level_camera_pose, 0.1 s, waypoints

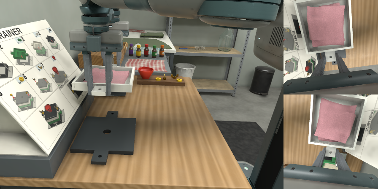R -108 242 780, 0 100 0, -100 0 2, 40. L -113 243 549, 0 100 0, 100 0 -2, 40. Base. Camera 406, 1 42 91, 100 -3 0
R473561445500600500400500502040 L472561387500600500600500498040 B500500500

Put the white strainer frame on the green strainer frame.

R470560467499600500400499503028 L469560409498600501600502498028 B500501500
